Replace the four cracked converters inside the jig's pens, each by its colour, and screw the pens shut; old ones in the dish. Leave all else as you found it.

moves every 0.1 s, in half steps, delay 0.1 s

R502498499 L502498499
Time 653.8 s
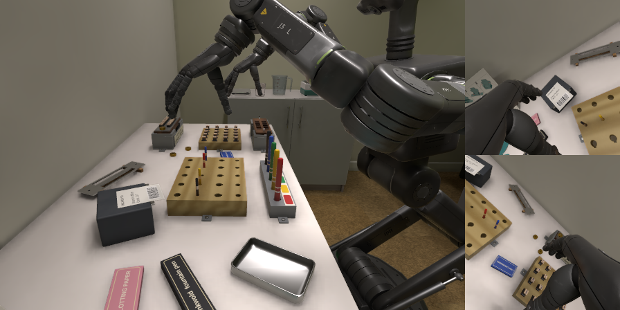C522 R511539492500600500401500486096t515488623i521606624m504606625r487607622l472604602e584476557 L482532390500600500599500515096t515512623i521394624m504394625r487393622l472396602e554519341

B500505497
B499517489
B499533478
B499547470
B500555465
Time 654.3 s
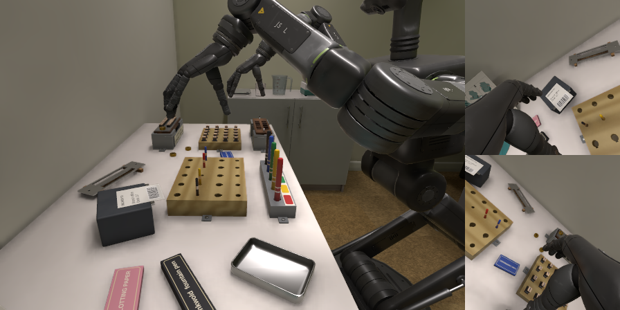C522 R514540489500600499400500490096t515488623i521606624m504606625r487607622l472604602e588476552 L482532389500600499599500510096t515512623i521394624m504394625r487393622l472396602e552520336

B499556464
B499552466
B499542472
B500527482
B500511493
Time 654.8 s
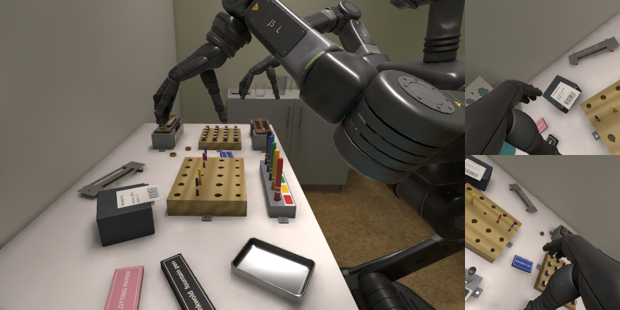C522 R524539474500600500400500502096t515488623i521606624m504606625r487607622l472604602e605476529 L480532378500600500600500499096t515512623i521394624m504394625r487393622l472396602e543519320

hold
hold
hold
hold
hold
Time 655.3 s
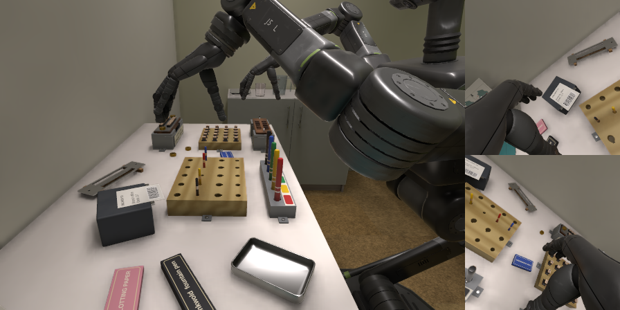C522 R524540475500600500400500502096t515488623i521606624m504606625r487607622l472604602e607476527 L479532379500600500600500498096t515512623i521394624m504394625r487393622l472396602e542519318

hold
hold
hold
hold
Ri499500500m500491500r500498500
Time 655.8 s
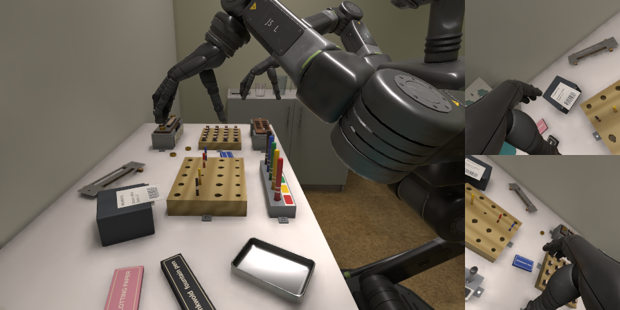C522 R524540475500600500400500502096t515488623i521606624m504606625r487607622l472604602e607476527 L479532379500600500600500498096t515512623i521394624m504394625r487393622l472396602e542519318

Ri497500500m500470494r500475500l501490505
Ri495500500m501447474r501445484l504460505
Ri495500500m502449453r502440459l507438484
Rm502469457r502461446l506448457
Rr502487461l503475456
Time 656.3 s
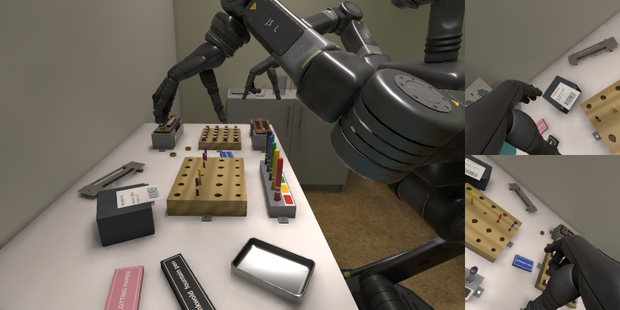C522 R524539475500600500400500502073t515488623i516605624m505548590r489545594l477551599e607476527 L479532379500600500600500498096t515512623i521394624m504394625r487393622l472396602e542519318

Rm501499492l500497475
Rr500500496l500500493
Rm500500499l501500498
Rr500500499l501500498
hold
Rl500500498 Li499500500m500510500r500504501
Rl500500498 Li497500500m500534493r500524499l501512505
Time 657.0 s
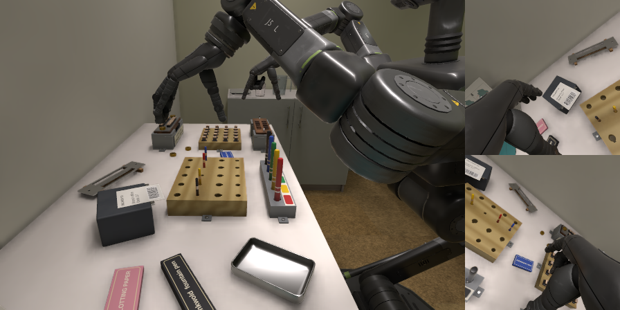C522 R524539475500600500400500502072t515488623i515605624m506544574r490540566l479539562e607476527 L479532379500600500600500498096t515512623i521394624m504394625r487393622l472396602e542519318

Li495500500m501555471r501558481l504543504
Li495500500m502549457r502560455l507563481
Lm502527461r503539449l506550456
Ll503523457
Lm500502493r501501488l500502475
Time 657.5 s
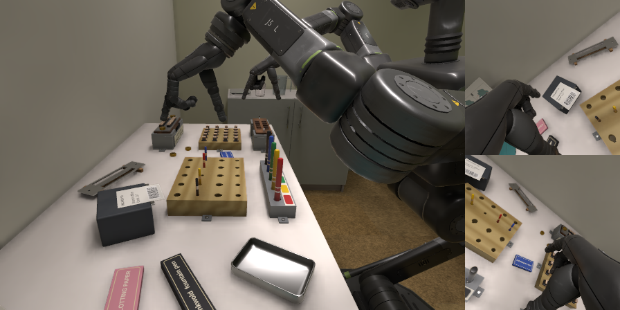C522 R524539475500600500400500502072t515488623i515605624m506544574r490540566l479539560e607476527 L479532379500600500600500498072t515512623i515395624m506455581r490460575l479462576e542519318

Lm500501495r500501497l500500494
Lr500499496l500499496
hold
Lr500499498l501500498
Ll501500500
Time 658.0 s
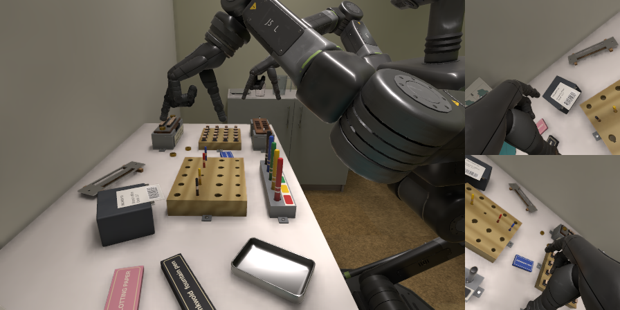C522 R524539475500600500400500502072t515488623i515605624m506544574r490540566l479539560e607476527 L479532379500600500600500498072t515512623i515395624m506457575r490460566l479461560e542519318

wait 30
Rt500501500i500496501 L511500490500504500500t500499500i500504501
Rt500506502i500488502 L522502481500510500500t500494502i500512502
Rt500511501i500483501 L541506465500518500500t500489501i500517501
Rt500515501i500486501 L556510454500526500500t500485501i500514501
Ri500489500 L567512445500532500500i500511500
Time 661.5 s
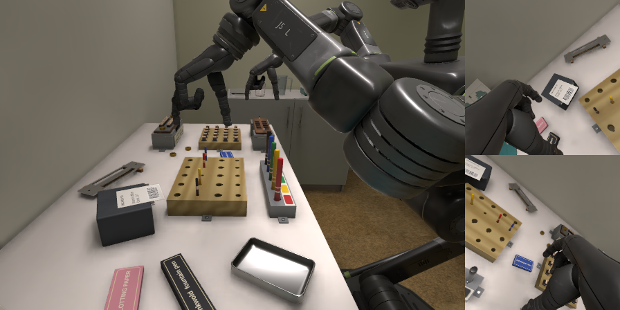C522 R524540475500600500400500502056t515496625i515591625m506544574r490540566l479539560e607476527 L485533374500600500599500489056t515504625i515409625m506457575r490460566l479461560e544521313

Rt500510500i500488500 L572514442502536499500t500490500i500512500
Rt500512500i500489500 L573514439502538499500t500488500i500511500
Rt500512500i500489500 L572514442500538500500t500488500i500511500
Rt500510500i500488500 L572514442500536500500t500490500i500512500
Rt500509500i500489500 L572514442499536498500t500491500i500513500
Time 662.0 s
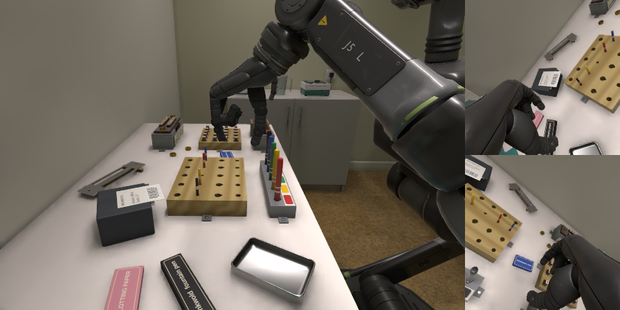C522 R524539474500600500400500502030t515514625i515574626m506544574r490540566l479539560e607476527 L503537360499600500591501458030t515486625i515426626m506457575r490460566l479461560e559529293

Rt500509500i500494500 L573514439499538498500t500491500i500508500e586508438
Rt500510500i500496500 L572512442502538499500t500490500i500506500
Rt500505499i500493498 L572512442502536499500t500489500
Rt502522493i504475491m500500498r500501498l500501498 L571514445499536498500t501487496i502516495m500500499r500500499l500500499
Rt500503500i499500500m499500500r500501500l500500499 L568514446499534498500t500499500i500501500m500499500r500500499
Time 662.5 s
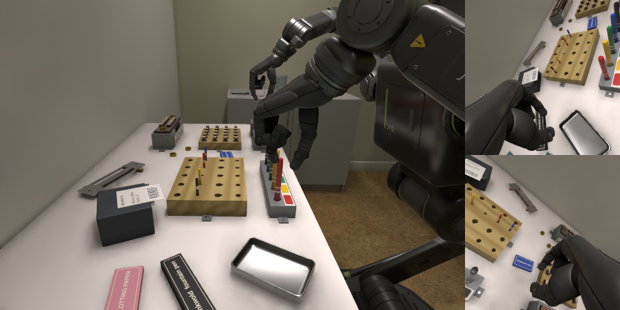C522 R524539474500600500400500502013t515526625i515564625m506543574r490540566l479539560e606476527 L519541346499600500575501434012t515473625i515437626m506457575r490460566l479461560e581531278

Rt501512497i501492497m500500499r500500499l500500499 L563512451500530500500t500498499i500502499
Rt499493503i498514504m500500501r500500501l500500501 L547506463500522500500t501483495i502513495m500500498r500500498l500500499
L531504477500516500500t499501501i499496501m500501500r500500501l500500501
Ri498510503r500500501 L513500490t500497500i500501500r500500501l500500501
Lt499507503i498490503m500500501
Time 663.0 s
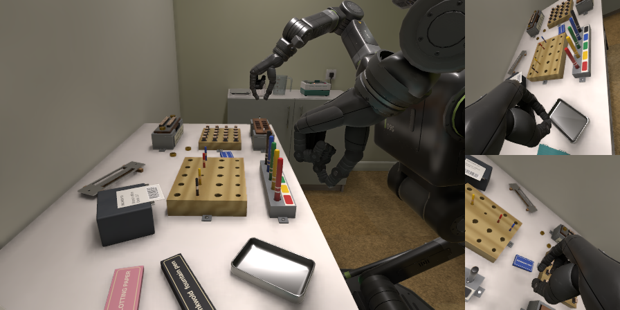C522 R524539474500600500400500502007t515531624i516562625m506544574r490541566l478539560e606476527 L533544335499600500557501418000t515463623i517446624m506457574r490460565l479461559e601528272

L500498500499500498500t500504501
Li499494501
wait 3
R503498501
hold
hold
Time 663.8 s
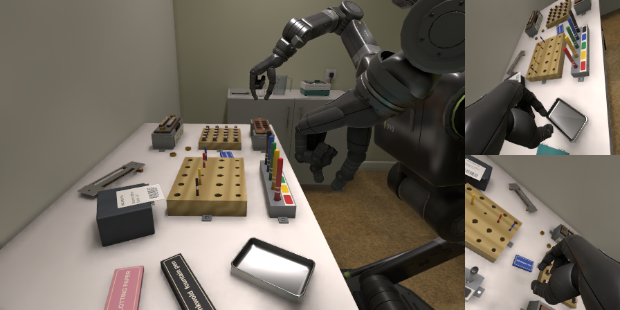C522 R524539474500600500400500502009t515530624i515564626m506544574r490540566l478539560e606476527 L533544335500600500557500418006t515468624i515439625m506456574r490460566l479461560e601528272

R501498502
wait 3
R500496504
R501494513498504501500
R503492521496506502500
R504492527495508504500
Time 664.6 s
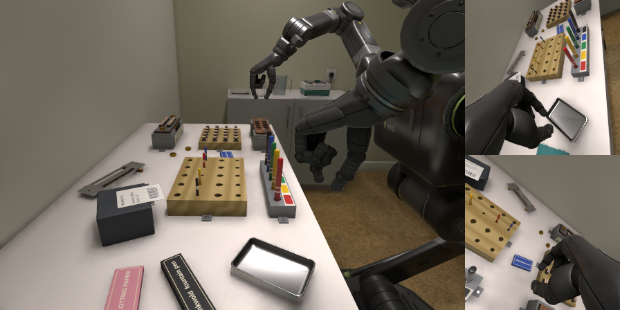C522 R524539475500600500400500503009t515530624i515564626m506544574r490540566l478539560e607476527 L533544334500600500557500418006t515468624i515439625m506456574r490460566l479461560e601528272

R504490533494508505500e529524520
R505490540491510504500e535528523
R507492543488512503500e537536527
R508494545486512504500e536544530
R510498544485512505500e537552531
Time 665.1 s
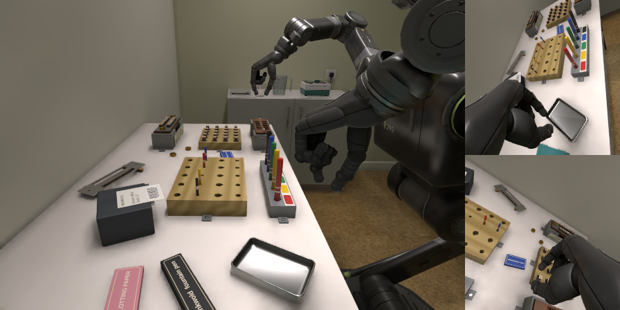C522 R525537485496600491401497513009t515530624i515564626m506544574r490540566l478539560e615483533 L533544335500600500557500418006t515468624i515439625m506456574r490460566l479461560e601528272

R510500540483510506500
R509506533482510504500
R506510526479506503500
R503514516479504503500
R499518503478500501500e498582523
